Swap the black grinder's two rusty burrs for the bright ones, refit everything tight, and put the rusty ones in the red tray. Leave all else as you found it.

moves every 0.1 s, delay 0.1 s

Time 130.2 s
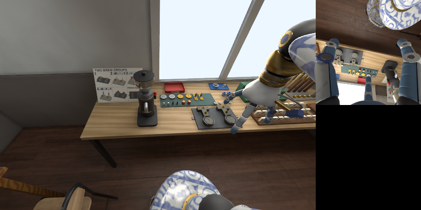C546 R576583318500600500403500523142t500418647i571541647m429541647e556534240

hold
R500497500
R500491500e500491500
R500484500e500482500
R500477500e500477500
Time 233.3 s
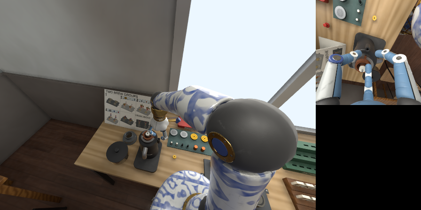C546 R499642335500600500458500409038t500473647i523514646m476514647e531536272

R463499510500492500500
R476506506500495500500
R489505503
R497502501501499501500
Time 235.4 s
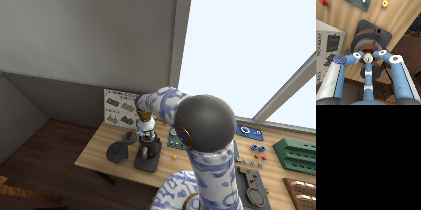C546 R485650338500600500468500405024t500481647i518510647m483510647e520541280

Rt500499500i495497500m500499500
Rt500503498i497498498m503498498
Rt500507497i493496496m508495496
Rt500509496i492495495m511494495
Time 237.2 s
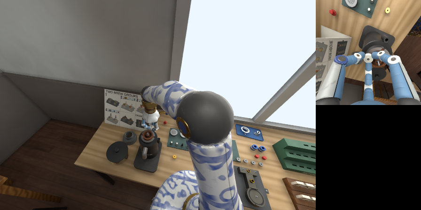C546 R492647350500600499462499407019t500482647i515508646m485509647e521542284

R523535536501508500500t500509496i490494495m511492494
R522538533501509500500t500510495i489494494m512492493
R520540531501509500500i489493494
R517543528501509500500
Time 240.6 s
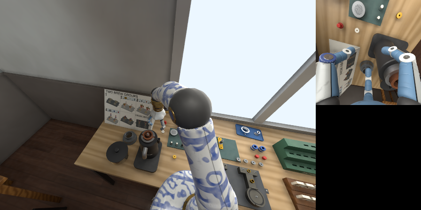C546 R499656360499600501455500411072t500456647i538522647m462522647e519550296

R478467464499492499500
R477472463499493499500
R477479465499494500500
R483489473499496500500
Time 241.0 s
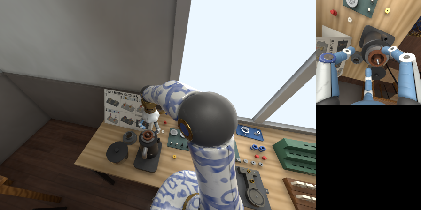C546 R490643345500600501465501406072t500456647i538522647m462522647e522542283

R489498483499497500500
R494502492
hold
hold
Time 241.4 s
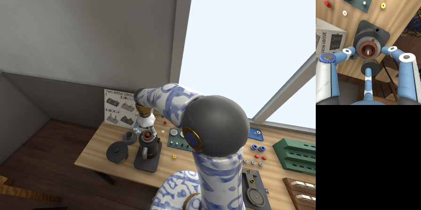C546 R485642338500600500468500405072t500456647i538522647m462522647e523540278

R501499500
R500500500
R500507500
R500513500
R500517500e492504504
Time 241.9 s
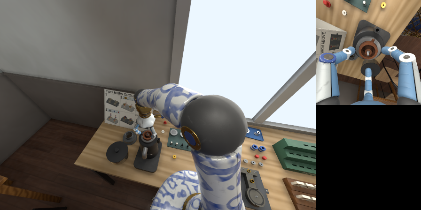C546 R485644338500600500468500405072t500456647i538522647m462522647e522540278

R500519500
R500518500
R501514500
R500508500
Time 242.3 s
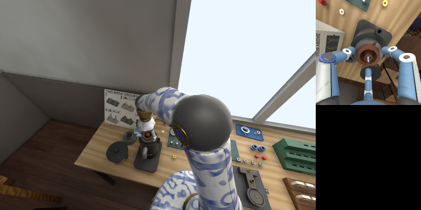C546 R485652338500600499468499405072t500456647i538522647m462522647e519542281

hold
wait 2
Rt500503500i498499500m503499500
Rt500505500i496498500m504498500
Rt500505500m504497500
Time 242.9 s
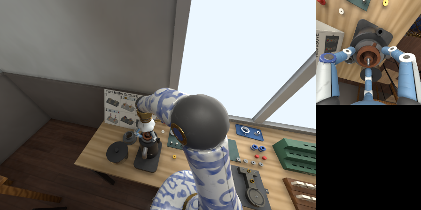C546 R485653338500600500468500405070t500457647i537522647m463521647e519542282

Rt500506500i496498500m504497500
Rt500506500i496497500m505497500
Rt500506500i496497500m505498500
Rt500501500i496497500m505498500
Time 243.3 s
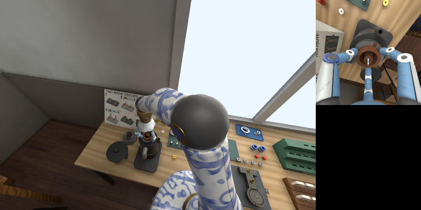C546 R485653338500600500468500405058t500464647i533519647m468518647e519542282

Rt500502499i498499499m502499499
Rt500509497i491495497m509494497
Rt500516495i483491494m517490494
Rt500519494i479488492m522487491
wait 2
R501494499
R501487499
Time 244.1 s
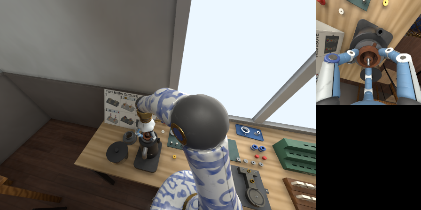C546 R485653338500600500468500405054t500466646i531518646m470518646e519542282

R500477499
R500469500
R501466501
R504467503
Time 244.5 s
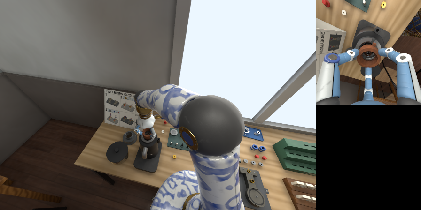C546 R485643338500600500468500405054t500466646i531518646m470518646e522540278

R511478509500501500500
R521492516
R530506524500501500500
R536515528500501500500
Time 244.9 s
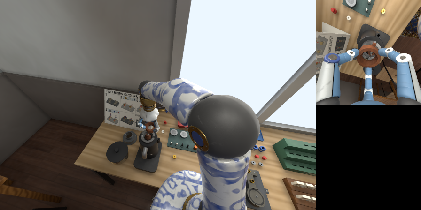C546 R492636343500600500468500405054t500466646i531518646m470518646e525539277

R538521530500502500500
R538523530501502500500e498510523
R537525529501502500500
R536525528501502500500
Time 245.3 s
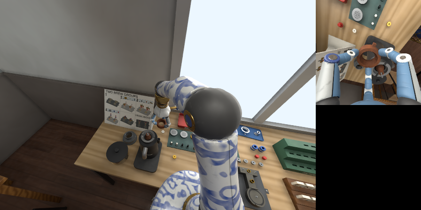C546 R507645356499600500465500406054t500466646i531518646m470518646e526542286

R536526528500502500500
R536527528500502499500
R535528528501503499500
R535528528
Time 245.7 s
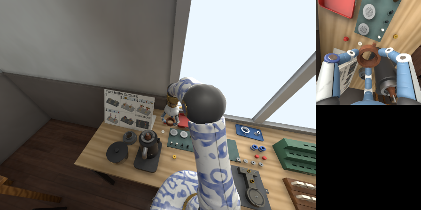C546 R523658368500600499462499407054t500466646i531518646m470518646e527549299

R535528527501502500500
R535529527501502500500
R534529527501502500500
R534529527501502500500e525529527
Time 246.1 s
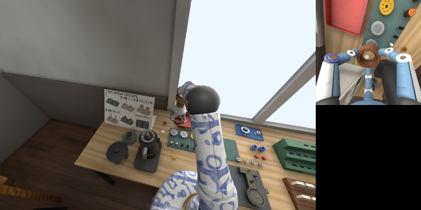C546 R538670380500600500459499409054t500466646i531518646m470518646e533560312

R534529527501502500500e529532526
R534529527501502500500e525535525
R532528526501502499500e520536522
R530527525e518537519
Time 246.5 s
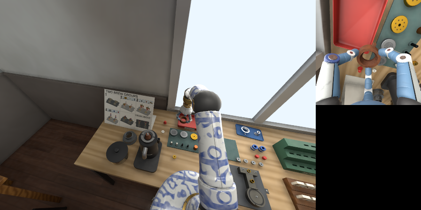C546 R552683392499600499457499410054t500466646i531518646m470518646e543574323

R524521520501501500500e514532514
R516514513
R507506506
R502500502
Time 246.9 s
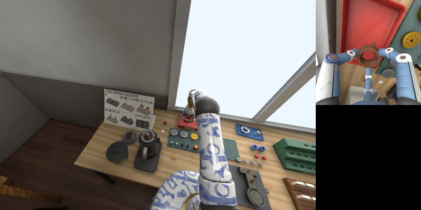C546 R561692399499600500456499410054t500466646i531518646m470518646e550588330

hold
hold
hold
hold
R501505505500507500500
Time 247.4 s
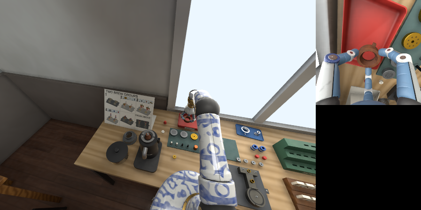C546 R562692400500600500456500410054t500466646i531518646m470518646e550588330

R502512509500512500500
R502518508500510500500
R501521505500506500500
R500520502
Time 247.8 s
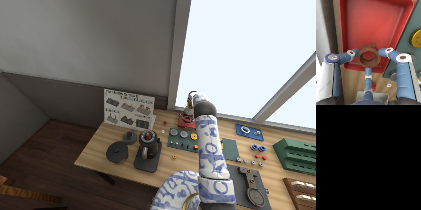C546 R562698402500600500444500417054t500466646i531518646m470518646e550595332

R500517500
R500510500
hold
hold
